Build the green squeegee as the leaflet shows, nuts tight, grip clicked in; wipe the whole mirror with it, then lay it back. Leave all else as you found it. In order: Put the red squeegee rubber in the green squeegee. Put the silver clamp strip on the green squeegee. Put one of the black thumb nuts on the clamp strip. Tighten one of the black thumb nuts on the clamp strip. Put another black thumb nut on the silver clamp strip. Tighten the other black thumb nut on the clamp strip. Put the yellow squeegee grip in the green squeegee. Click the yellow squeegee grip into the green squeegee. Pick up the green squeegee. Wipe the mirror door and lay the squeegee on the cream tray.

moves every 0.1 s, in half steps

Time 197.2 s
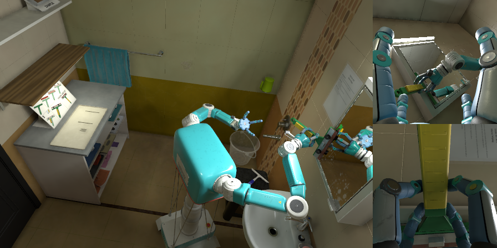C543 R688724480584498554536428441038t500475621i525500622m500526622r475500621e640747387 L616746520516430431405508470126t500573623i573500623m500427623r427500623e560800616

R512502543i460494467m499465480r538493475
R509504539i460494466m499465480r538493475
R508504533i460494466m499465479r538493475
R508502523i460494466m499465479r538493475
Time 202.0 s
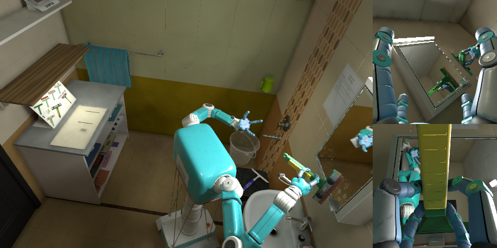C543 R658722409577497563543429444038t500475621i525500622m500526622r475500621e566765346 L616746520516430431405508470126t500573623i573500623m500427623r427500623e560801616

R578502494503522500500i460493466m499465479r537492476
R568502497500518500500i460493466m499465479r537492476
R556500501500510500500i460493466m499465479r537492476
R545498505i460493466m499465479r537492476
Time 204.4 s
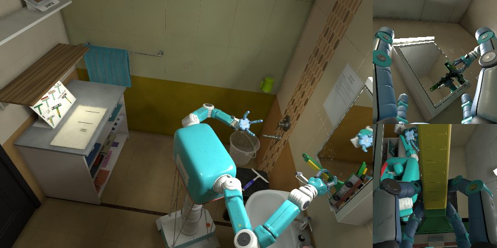C543 R678722409584496555537430439038t500475621i525500622m500526622r475500621e576752347 L616746520516430431405508470126t500573623i573500623m500427623r427500623e560800616

Ri459493465r537492476
Ri459493465r537492476
Ri459493465r537492476
R492500514i459493465r537492476
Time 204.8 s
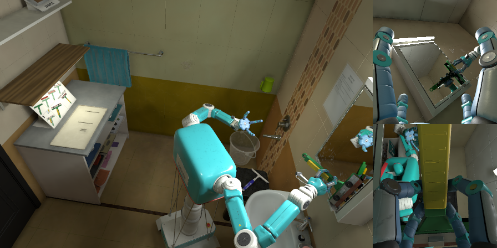C543 R678722409584496555537430439038t500475621i525500622m500526622r475500621e576752347 L616746520516430431405508470126t500573623i573500623m500427623r427500623e560801616

R484500513i459493465r537492476
R489500509497504500500i459493466r537492476
R498500503497510500500i459493465r537492476
R510502503i459493465r537492476
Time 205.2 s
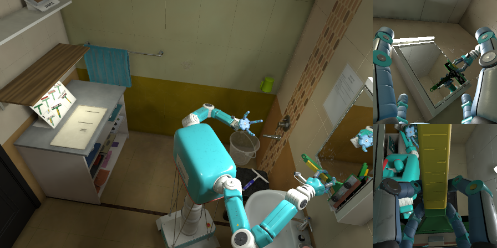C543 R676722407586497551534430438038t500475621i525500622m500526622r475500621e573751347 L616746520516430431405508470126t500573623i573500623m500427623r427500623e560801616

R519502508500504500500i459493465r537492476
R521502519i459493465r537492476
R516504529i459493465r537492476
R511504537i459493465r537492476
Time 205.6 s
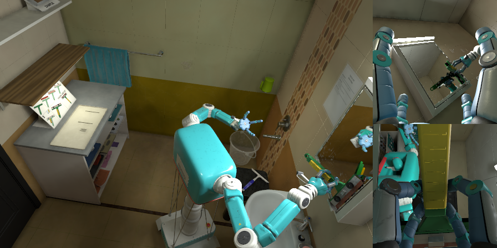C543 R679722408587496550533430437038t500475621i525500622m500526622r475500621e576750348 L616746520516430431405508470126t500573623i573500623m500427623r427500623e560801616

R507504542i459493465r537492476
R506504546i459493465r537492476
R508506547i459493465r537492476
R508506547i459493465r537492476
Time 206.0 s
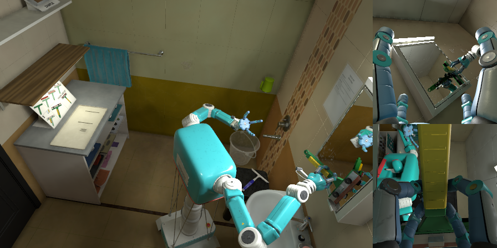C543 R680722414587496549533430437038t500475621i525500622m500526622r475500621e580748348 L616746520516430431405508470126t500573623i573500623m500427623r427500623e560801616

R506506546i459493465r537492476
R509506543i459493465r537492476
R510504541500500500500i459493465r537492476
R507504542i459493465r537492476
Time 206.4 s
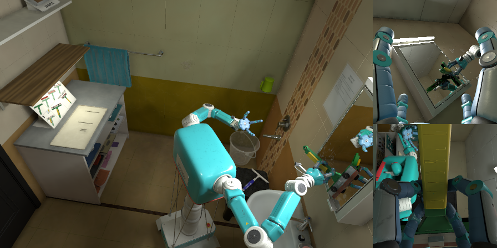C543 R681721421587495549532430436038t500475621i525500622m500526622r475500621e587748349 L616746520516430431405508470126t500573623i573500623m500427623r427500623e560801616

R507506542i459493465r537492476
R508506540i459493465r537492476
R508504540i459493465r537492476
R508504537i459493465r537492476
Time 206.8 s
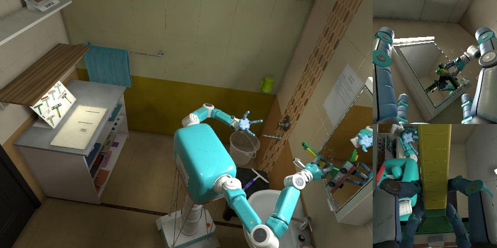C543 R682722428587496549532430436038t500475621i525500622m500526622r475500621e593747351 L616746520516430431405508470126t500573623i573500623m500427623r427500623e560801616

R508506537i459493465r537492476
R508506540i459493465r537492476
R509506539i459493465r537492476
R508504537i459493465r537492476
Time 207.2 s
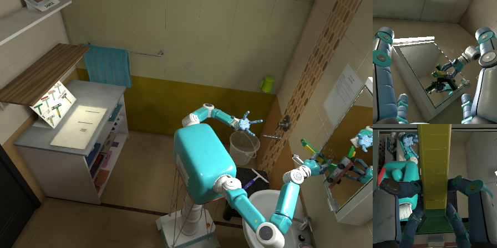C543 R683723434587496549532430436038t500475621i525500622m500526622r475500621e599746353 L616746520516430431405508470126t500573623i573500623m500427623r427500623e560801616

R507502539i459493465r537492477
R508502540i459493465r537492476
R509502539i459493465r537492476
R507502535i459493465r537492476
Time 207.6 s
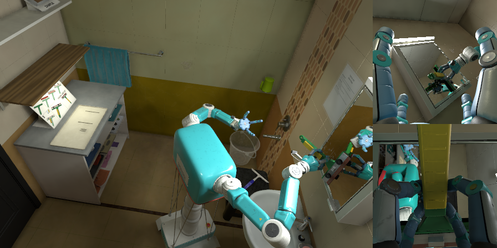C543 R683723440587496549532430436038t500475621i525500622m500526622r475500621e606745356 L616746520516430431405508470126t500573623i573500623m500427623r427500623e560801616

R507502532i459493465m500466479r537492477
R505502523i459493465r537492477
Ri459493465r537492477
Ri459493465r537492477
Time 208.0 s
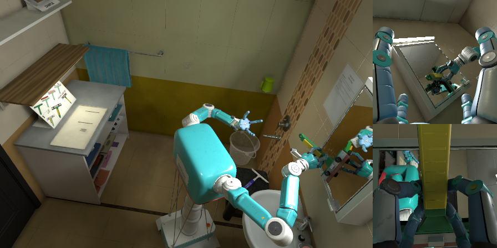C543 R684723443587496549532430436038t500475621i525500622m500526622r475500621e609744358 L616746520516430431405508470126t500573623i573500623m500427623r427500623e560801616

Ri459493465r537492477
R504500508i459493465r537492477
R506500519i459493465r537492477
R508500530i459493465r537492477
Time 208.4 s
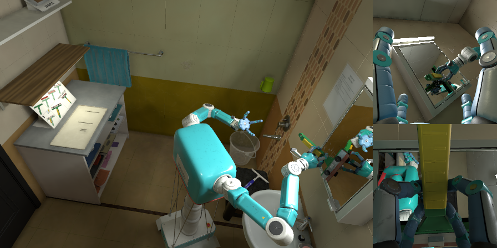C543 R684722445587496549532430436038t500475621i525500622m500526622r475500621e610744359 L616746520516430431405508470126t500573623i573500623m500427623r427500623e560801616

R509502536i459493465r537492477
R509502539i459493465r537492477
R509502539i459493465r537492477
R508502537i459493465r537492477
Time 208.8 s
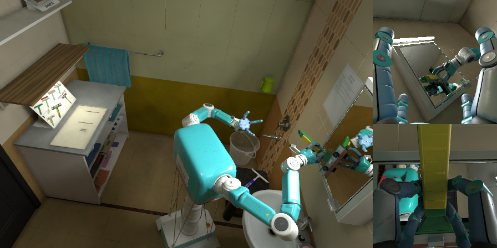C543 R685722451587496549532430436038t500475621i525500622m500526622r475500621e616743363 L616746520516430431405508470126t500573623i573500623m500427623r427500623e560801616

R508502537i459493465r537491477e497498498
R509502539i459493465r537491477e497498498
R508502537i459493465r537491477e498502499
R508504537i459493465r537491477e498504496
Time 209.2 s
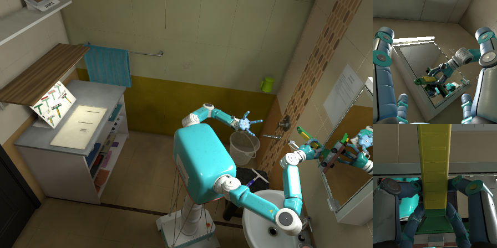C543 R686722458587496549532430436038t500475621i525500622m500526622r475500621e622741368 L616746520516430431405508470126t500573623i573500623m500427623r427500623e560801616

R511502537i459493465r537491477
R511502537i459493465r537491477
R508502537i459493465m500466480r537491477
R508502537i459493465r537491477
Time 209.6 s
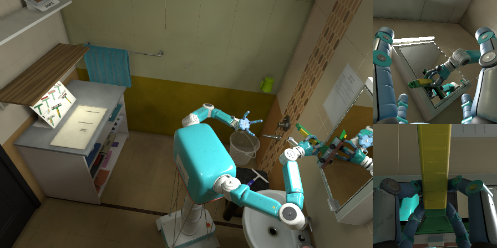C543 R687723465587496549532430436038t500475621i525500622m500526622r475500621e627740373 L616746520516430431405508470126t500573623i573500623m500427623r427500623e560800616

R509500539i459493465r537491477
R509500536i459493465r537491477
R508502537i459493465r537491477
R509502536i459493465r537491477
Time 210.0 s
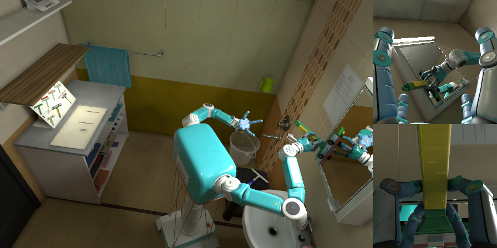C543 R687723471587496549532430436038t500475621i525500622m500526622r475500621e632739379 L616746520516430431405508470126t500573623i573500623m500427623r427500623e560800616

R511502537i459493465r537491477
R508502537i459493465r537491477
R509502536i459493465r537491477
R511502537i459493465r537491477
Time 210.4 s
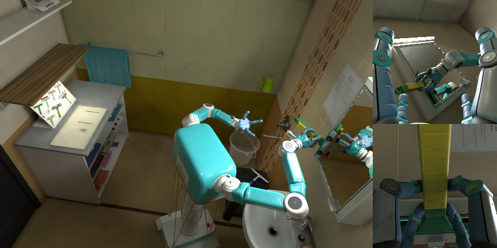C543 R688722478587496549532430436038t500475621i525500622m500526622r475500621e636739385 L616746520516430431405508470126t500573623i573500623m500427623r427500623e560800616

R509502536i459493465r537491477
R509502536i459493465r537491477
R511502537i459493465r537491477
R511502537i459493464r537491477
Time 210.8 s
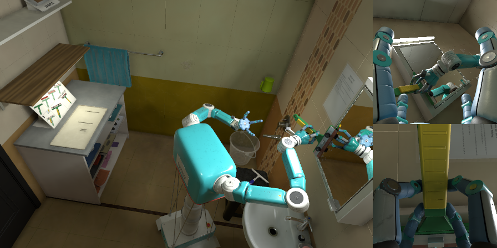C543 R689722484587496548532430436038t500475621i525500622m500526621r475500621e639738392 L616746520516430431405508470126t500573623i573500623m500427623r427500623e560800616

R507504535i459493465r537491478
R511504533i459493464r536491478
R509504521i459493464r537491477
Ri459493464r537491477
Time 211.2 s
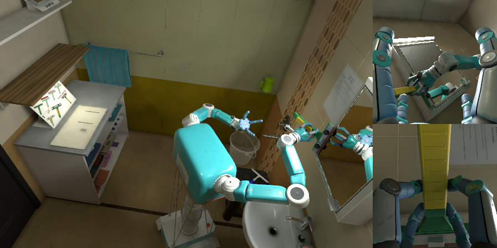C543 R690723489587496548532430436038t500475621i525500622m500526622r475500621e641738397 L616746521516430431405508470126t500573623i573500623m500427623r427500623e560800616

R504502505i459493464r537491477
Ri459493464r537491477
R505502506i459493464r537491477
R493502510i459493464r537491477
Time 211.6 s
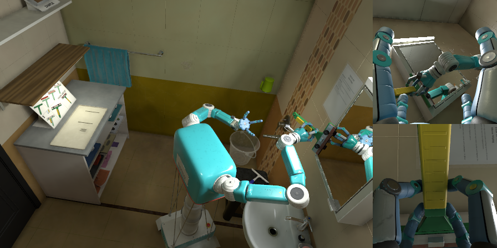C543 R690723489587496548532430436038t500475621i525500622m500526622r475500621e641738397 L616746520516430431405508470126t500573623i573500623m500427623r427500623e560800616

R478502514i459493464r537491477
R463500511i459493465r537491477e482496463
R452498502i459493465r537491477
R452496471500496500500i459493465r537491477
